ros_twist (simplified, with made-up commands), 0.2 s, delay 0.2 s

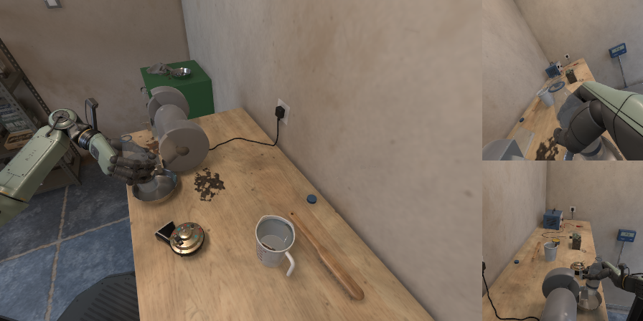R 397 -234 1065, 51 -73 -46, -82 -57 0, 17, tips 19 35 146, 27 70 148, 6 72 149, -16 87 145. Camera 50 -651 1513, 68 25 -69, 35 -94 0

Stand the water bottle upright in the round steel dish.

twist: {linear: {x: 0.005, y: 0.004, z: -0.082}, angular: {x: 0.00, y: 0.00, z: 0.00}}
gripper: {position: 0.002}
thumb: {thumb_x: 0.000, thumb_y: 0.000, thumb_z: 0.000}
index: {index_x: 0.000, index_y: 0.000, index_z: 0.000}
middle: {middle_x: 0.000, middle_y: 0.000, middle_z: 0.000}
ring: {ring_x: 0.000, ring_y: 0.000, ring_z: 0.000}
